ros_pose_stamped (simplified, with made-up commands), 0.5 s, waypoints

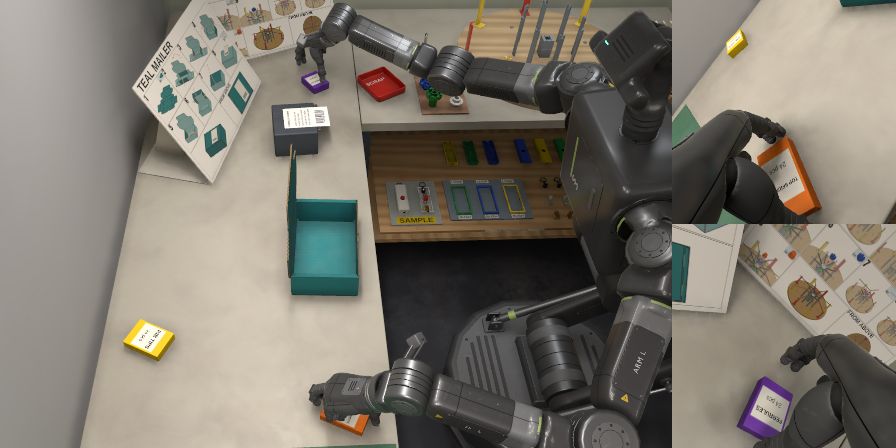R 622 -651 822, -1 0 -100, 54 -84 0, 87, tips 15 -4 124, 24 97 125, 6 98 126, -10 40 66, -21 39 59. L 586 336 776, 0 0 -100, -89 45 0, 96, tips 15 8 124, 23 -104 125, 6 -105 125, -10 -40 66, -21 -39 60. Base. Camera 664 887 1922, -5 -66 -75, -100 5 2
right_pose: {position: {x: 0.6216, y: -0.6510, z: 0.8217}, orientation: {x: -0.959, y: -0.282, z: 0.003, w: 0.001}}
right_gripper: {position: 0.0865}
right_thumb: {thumb_x: 0.0150, thumb_y: -0.0040, thumb_z: 0.1244}
right_index: {index_x: 0.0239, index_y: 0.0974, index_z: 0.1251}
right_middle: {middle_x: 0.0064, middle_y: 0.0977, middle_z: 0.1255}
right_ring: {ring_x: -0.0096, ring_y: 0.0405, ring_z: 0.0657}
right_little: {little_x: -0.0212, little_y: 0.0388, little_z: 0.0593}
left_pose: {position: {x: 0.5861, y: 0.3358, z: 0.7763}, orientation: {x: 0.524, y: -0.851, z: 0.002, w: 0.001}}
left_gripper: {position: 0.0960}
left_thumb: {thumb_x: 0.0151, thumb_y: 0.0085, thumb_z: 0.1238}
left_index: {index_x: 0.0234, index_y: -0.1040, index_z: 0.1249}
left_middle: {middle_x: 0.0062, middle_y: -0.1046, middle_z: 0.1254}
left_ring: {ring_x: -0.0101, ring_y: -0.0404, ring_z: 0.0661}
left_little: {little_x: -0.0213, little_y: -0.0393, little_z: 0.0598}
base: {forward: 0.0000, left: 0.0000, turn_left: 0.000}

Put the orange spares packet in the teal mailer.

right_pose: {position: {x: 0.6218, y: -0.6510, z: 0.8213}, orientation: {x: -0.959, y: -0.282, z: 0.003, w: 0.002}}
right_gripper: {position: 0.0866}
right_thumb: {thumb_x: 0.0151, thumb_y: -0.0039, thumb_z: 0.1243}
right_index: {index_x: 0.0238, index_y: 0.0972, index_z: 0.1253}
right_middle: {middle_x: 0.0063, middle_y: 0.0971, middle_z: 0.1251}
right_ring: {ring_x: -0.0097, ring_y: 0.0406, ring_z: 0.0649}
right_little: {little_x: -0.0209, little_y: 0.0388, little_z: 0.0592}
left_pose: {position: {x: 0.5862, y: 0.3358, z: 0.7766}, orientation: {x: 0.524, y: -0.851, z: 0.002, w: 0.001}}
left_gripper: {position: 0.0788}
left_thumb: {thumb_x: 0.0152, thumb_y: -0.0003, thumb_z: 0.1242}
left_index: {index_x: 0.0234, index_y: -0.0945, index_z: 0.1255}
left_middle: {middle_x: 0.0061, middle_y: -0.0949, middle_z: 0.1254}
left_ring: {ring_x: -0.0101, ring_y: -0.0406, ring_z: 0.0661}
left_little: {little_x: -0.0208, little_y: -0.0393, little_z: 0.0591}
base: {forward: 0.0000, left: -0.0001, turn_left: 0.000}
